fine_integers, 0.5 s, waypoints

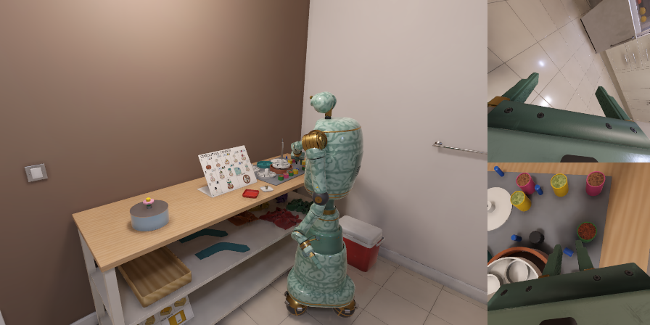R 365 -420 938, 9 -58 -81, -99 -16 0, 27. L -77 326 589, -75 26 -60, -18 80 57, 110. Base. Camera -395 1623 1621, 52 -80 -30, -84 -54 0
36487,-41967,93821,20215,-17241,6518,2666,-7696,32552,58855,5237,-22273,-6122,11000,0,0,0

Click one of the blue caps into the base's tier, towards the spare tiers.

36636,-41561,92294,23676,-11071,10089,2666,-7698,32548,58856,5237,-22275,-6121,11000,-2,-1,1
